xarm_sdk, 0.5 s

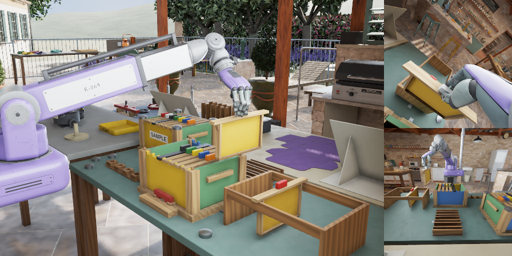R 651 -263 1140, 0 -1 -100, 0 -100 1, 8, tips 15 41 123, 22 64 123, 3 64 125, -12 65 119, -27 67 108. Base. Camera -246 -1086 1398, 62 74 -25, 76 -65 0
arm.set_servo_cartesian([650.5, -263.2, 1140.1, 179.6, 0.0, 0.2])
arm.set_gripper_position(74)
arm.move_thumb(15.5, 41.1, 122.5)
arm.move_index(22.2, 64.4, 123.1)
arm.move_middle(3.1, 63.9, 124.6)
arm.move_ring(-12.5, 65.5, 119.4)
arm.move_little(-27.3, 67.4, 107.6)
base.move(0.0, 0.0, 0.0)

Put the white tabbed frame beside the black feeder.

arm.set_servo_cartesian([639.9, -128.5, 1145.8, 180.0, 0.1, 0.3])
arm.set_gripper_position(0)
arm.move_thumb(17.2, 59.9, 114.3)
arm.move_index(21.7, 57.3, 121.7)
arm.move_middle(3.2, 55.0, 121.0)
arm.move_ring(-12.5, 65.4, 119.5)
arm.move_little(-27.2, 67.2, 107.6)
base.move(0.1, 0.1, 0.0)
